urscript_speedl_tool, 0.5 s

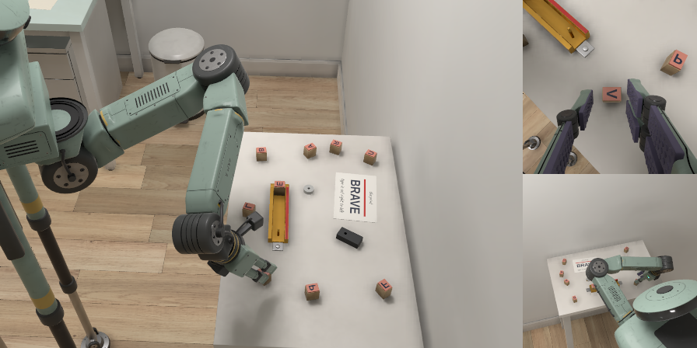R -4 983 688, 39 85 34, 65 0 -76, 38. Base. Camera 1052, 0 72 69, 100 0 0

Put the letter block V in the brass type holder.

speedl(in_tool([-0.006, 0.004, 0.025, 0.01, 0.00, -0.01]), a=5)
rq_move(173)
set_base([0.000, 0.000, 0.000])
